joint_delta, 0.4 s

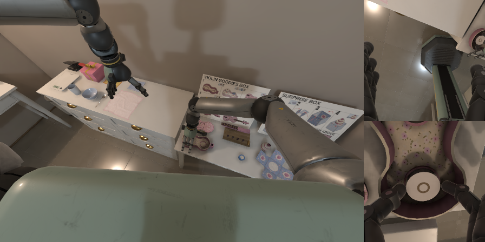R joints 66 12 -105 78 -68 -13 -11, 439 -29 30, -11 2 -99, -97 24 11, 49, tips 0 -35 145, 23 89 140, 0 32 147, -23 89 140. L joints 130 44 -126 113 -74 23 -117, 494 264 393, 0 0 -100, 0 -100 0, 126, tips 0 76 145, 23 -74 147, 0 -74 147, -23 -74 147. Torso joints 867. Base. Camera 123 5 797, 51 3 -86, 6 -100 0

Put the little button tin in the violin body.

R531526525567458507536502t500500500i500508494m500501500r500508494 B500500500
